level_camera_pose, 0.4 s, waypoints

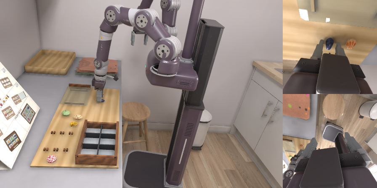R 32 413 1527, 0 100 0, 88 0 48, 94. L -173 652 1110, -1 100 0, 0 0 100, 42. Base. Camera 1488, 6 47 88, 99 -12 0
R508603632500600500588500548094 L457663528499600500500500600042 B500500500

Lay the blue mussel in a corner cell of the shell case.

L457666527499600500500500600042
